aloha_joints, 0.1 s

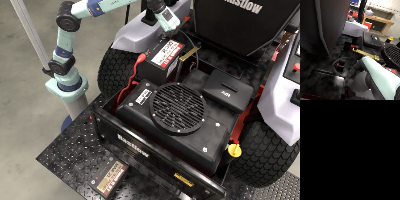R joints -16 22 19 42 -14 80 47, 562 276 1313, -1 38 -92, 98 -18 -8, 0, tips 17 38 124, 16 57 126, 7 45 64, -10 43 57, -22 42 51. Camera 859 -480 1929, -23 50 -83, 84 54 9
[-0.273, 0.381, 0.325, 0.727, -0.251, 1.394, 0.822, 0.00, 0.017, 0.038, 0.124, 0.016, 0.057, 0.126, 0.007, 0.045, 0.064, -0.010, 0.043, 0.057, -0.022, 0.042, 0.051]

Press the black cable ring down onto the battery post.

[-0.280, 0.388, 0.324, 0.721, -0.261, 1.405, 0.815, 0.00, 0.016, 0.049, 0.120, 0.018, 0.044, 0.121, 0.007, 0.045, 0.063, -0.010, 0.043, 0.057, -0.022, 0.042, 0.052]
